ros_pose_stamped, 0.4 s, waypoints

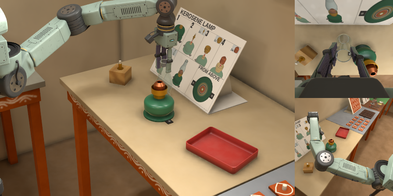R 815 -85 135, 0 0 -100, -3 -100 0, 39. Camera -151 -1477 959, 47 73 -50, 85 -53 1
pose: {position: {x: 0.8146, y: -0.0848, z: 0.1352}, orientation: {x: -1.000, y: 0.014, z: 0.000, w: 0.002}}
gripper: {position: 0.0389}

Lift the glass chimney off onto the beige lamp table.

pose: {position: {x: 0.8146, y: -0.0846, z: 0.1310}, orientation: {x: -1.000, y: 0.014, z: 0.000, w: 0.002}}
gripper: {position: 0.0295}
